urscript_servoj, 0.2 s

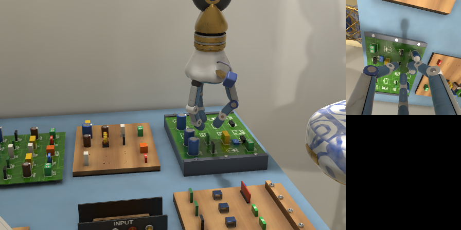R joints -20 20 -23 122 10 40 7, 438 -3 91, 0 -2 -100, 96 -28 1, 24, tips 0 -20 146, 17 10 146, -17 10 146. Torso joints 480. Base. Camera 604 848 455, -11 -92 -38, -99 11 1
servoj([-0.3504, 0.3477, -0.3974, 2.1223, 0.1783, 0.7026, 0.1180])
rq_move(213)
set_thumb([0.000, -0.020, 0.146])
set_index([0.017, 0.010, 0.146])
set_middle([-0.017, 0.010, 0.146])
set_torso([0.480])
set_base([0.000, 0.000, 0.0000])

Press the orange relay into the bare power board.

servoj([-0.3637, 0.4685, -0.4768, 1.9545, 0.2845, 0.7726, 0.4704])
rq_move(210)
